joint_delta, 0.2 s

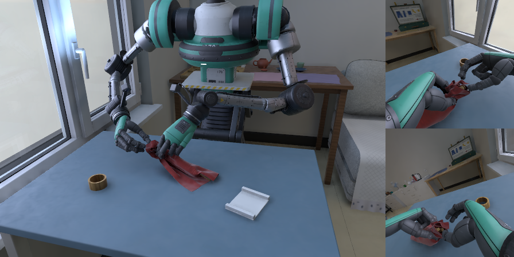R joints -2 54 -22 112 88 -16 26, 449 -135 86, 10 88 -46, 99 -11 0, 27, tips 15 27 124, 24 69 125, 7 68 125, -10 40 66, -21 39 59. L joints 31 23 -54 107 22 -58 60, 445 -77 60, -9 -48 -87, -99 17 1, 1, tips 14 -37 126, 24 -54 127, 7 -53 126, -10 -43 56, -22 -42 51. Torso joints 263. Base. Camera 1180 264 478, -88 -29 -39, -30 95 -3

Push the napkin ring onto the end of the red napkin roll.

R505494495495496499500496t500502500i500496500m500496500r500501500l500500500 L500500500500500500500499t502481494i498508497m499508496r499500500l500500500 B500500500
